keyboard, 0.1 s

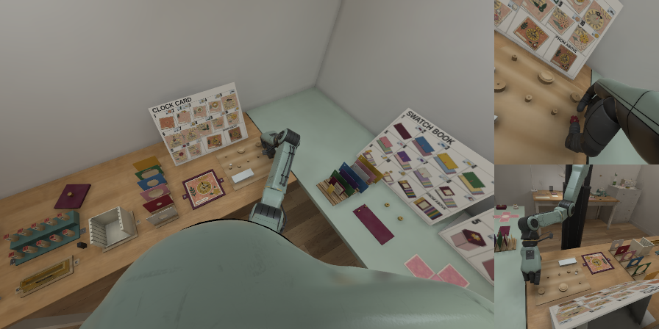R 103 807 627, -1 100 3, -35 -3 94, 15, tips 22 32 128, 23 80 130, 8 52 89, -13 48 80. Base. Camera 832, 0 83 56, 100 0 0

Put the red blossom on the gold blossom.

> f1
